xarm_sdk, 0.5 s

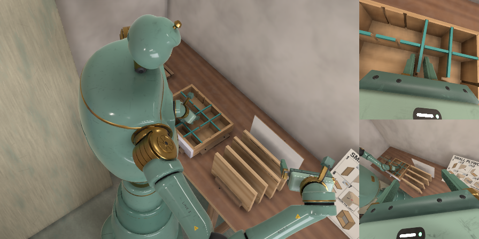R 458 -334 570, 28 79 -55, 94 -34 -1, 110. L 300 295 43, 59 30 -75, 46 -89 1, 22. Base. Camera -49 -840 1566, 14 59 -80, 98 -18 4
right.set_servo_cartesian([458.1, -333.7, 569.6, -179.2, -56.6, 69.6])
right.set_gripper_position(850)
left.set_servo_cartesian([300.4, 295.3, 42.8, 179.6, -41.3, 27.9])
left.set_gripper_position(171)
base.move(0.0, 0.0, 0.0)

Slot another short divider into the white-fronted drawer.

right.set_servo_cartesian([458.1, -333.6, 569.7, -179.3, -56.6, 69.7])
left.set_servo_cartesian([300.0, 295.7, 61.2, 179.4, -41.3, 27.9])
base.move(-0.1, 0.0, 0.0)
